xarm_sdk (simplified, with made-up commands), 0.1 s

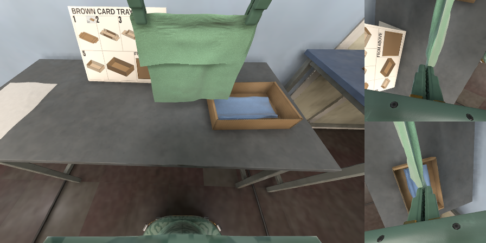R 531 -133 331, 34 2 -94, 94 3 34, 3. L 524 75 334, 34 1 -94, -94 -2 -34, 2. Base. Head 0 54. Camera 237 -1 399, 58 0 -81, 0 -100 0
right.set_servo_cartesian([531.1, -132.9, 330.7, 160.0, -0.7, 92.3])
right.set_gripper_position(20)
left.set_servo_cartesian([524.1, 75.3, 334.0, -160.3, 0.3, -88.5])
left.set_gripper_position(18)
base.move(0.0, 0.0, 0.0)
head.move(-0.1, 54.4)

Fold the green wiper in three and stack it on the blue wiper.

right.set_servo_cartesian([531.6, -132.3, 330.5, 160.0, -0.5, 92.3])
right.set_gripper_position(0)
left.set_servo_cartesian([524.7, 76.7, 333.5, -160.3, 0.3, -88.4])
left.set_gripper_position(0)
base.move(0.0, -53.7, 0.0)
